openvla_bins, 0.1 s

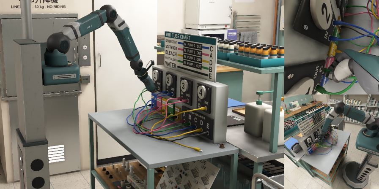R 77 -37 2550, 30 22 93, 30 90 -31, 2, tips 17 35 124, 16 59 126, 7 46 62. Camera 707, 0 -98 -22

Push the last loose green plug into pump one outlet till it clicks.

128 128 128 128 128 128 0 128 128 128 128 128 128 128 128 128
